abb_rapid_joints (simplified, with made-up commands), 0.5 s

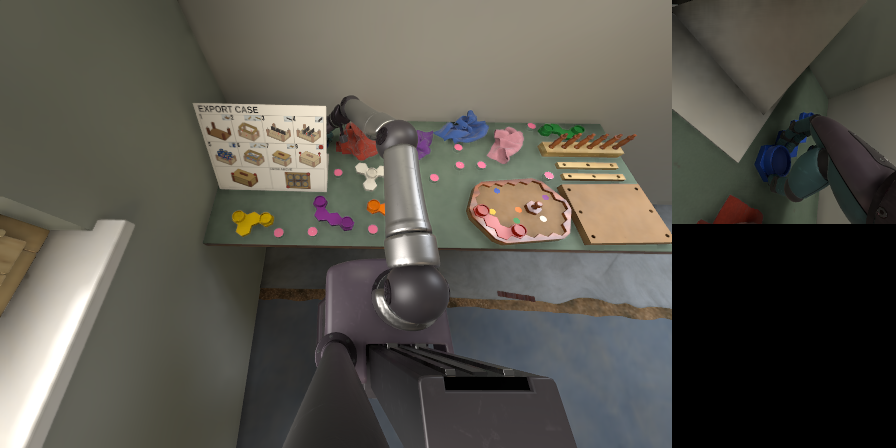R joints -1 85 28 33 13 49 -105, 752 220 30, 27 1 -96, -4 100 1, 39, tips 16 19 124, 24 73 125, 6 73 125, -10 40 62, -21 40 56. Torso joints 705. Base. Camera 4 155 797, 41 0 -91, 0 -100 0
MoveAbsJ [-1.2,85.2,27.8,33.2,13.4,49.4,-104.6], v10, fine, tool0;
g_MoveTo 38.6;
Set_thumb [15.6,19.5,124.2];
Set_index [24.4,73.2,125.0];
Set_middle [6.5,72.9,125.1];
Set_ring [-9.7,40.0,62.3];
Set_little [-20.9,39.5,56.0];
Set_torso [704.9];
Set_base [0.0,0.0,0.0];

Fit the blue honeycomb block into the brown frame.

MoveAbsJ [-0.9,82.5,27.6,35.3,13.3,49.3,-103.1], v30, fine, tool0;
g_MoveTo 23.5;
Set_thumb [17.2,42.2,118.8];
Set_index [22.5,61.1,122.9];
Set_middle [6.2,61.7,121.7];
Set_ring [-9.7,41.0,57.4];
Set_little [-20.8,40.0,52.5];
